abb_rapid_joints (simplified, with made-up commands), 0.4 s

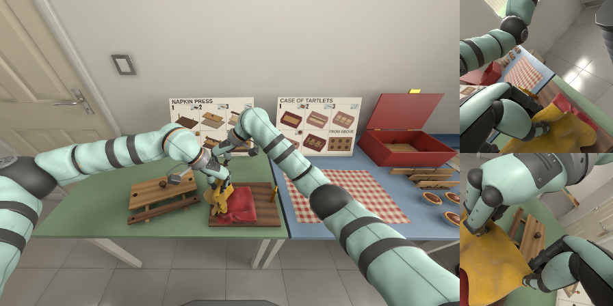R joints 68 16 -28 75 104 -107 -4, 531 32 166, 0 0 -100, 0 100 0, 0, tips 13 30 105, 20 42 105, 4 41 106. L joints 79 52 -66 109 -100 66 140, 433 32 167, 0 0 -100, 0 100 0, 0, tips 13 -30 104, 20 -42 105, 5 -41 105. Torso joints 239. Base. Head 0 34. Camera 152 1 571, 74 0 -67, 0 -100 0
T_ROB_R: MoveAbsJ [67.9,15.9,-28.3,74.9,104.2,-106.6,-4.2], v10, fine, tool0;
T_ROB_R: g_MoveTo 0.0;
T_ROB_R: Set_thumb [12.6,29.5,105.3];
T_ROB_R: Set_index [19.8,42.1,105.5];
T_ROB_R: Set_middle [4.5,41.3,106.0];
T_ROB_L: MoveAbsJ [79.1,52.4,-65.6,109.1,-99.6,66.0,140.3], v10, fine, tool0;
T_ROB_L: g_MoveTo 0.0;
T_ROB_L: Set_thumb [12.6,-29.7,104.5];
T_ROB_L: Set_index [19.9,-42.1,105.1];
T_ROB_L: Set_middle [5.1,-41.2,105.2];
Set_torso [238.6];
Set_base [0.0,0.0,0.0];
Set_head [0.1,34.3];

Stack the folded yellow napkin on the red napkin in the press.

T_ROB_R: MoveAbsJ [61.7,17.5,-27.4,76.4,102.0,-105.0,-9.6], v150, fine, tool0;
T_ROB_R: Set_thumb [13.9,41.9,101.5];
T_ROB_R: Set_index [18.4,37.1,103.6];
T_ROB_R: Set_middle [4.3,35.9,103.2];
T_ROB_L: MoveAbsJ [76.8,46.2,-68.8,105.8,-104.8,62.3,143.3], v150, fine, tool0;
T_ROB_L: Set_thumb [13.6,-38.0,102.0];
T_ROB_L: Set_index [18.9,-38.5,103.7];
T_ROB_L: Set_middle [5.4,-38.0,102.7];
Set_base [0.0,0.1,0.0];
Set_head [0.1,34.1];
